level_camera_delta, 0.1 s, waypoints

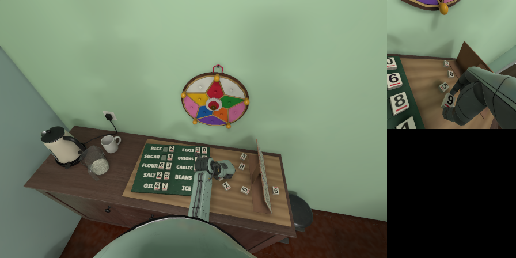R 153 880 437, 1 100 0, 90 -1 44, 20, tips 19 30 149, 20 85 150, 8 54 76, -13 51 68. Base. Head -16 49. Camera 968, 0 75 66, 100 0 0

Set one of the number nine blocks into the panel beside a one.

R447501505500454501485t501512498i502488498m500500500r500500500 B500500500 E503500
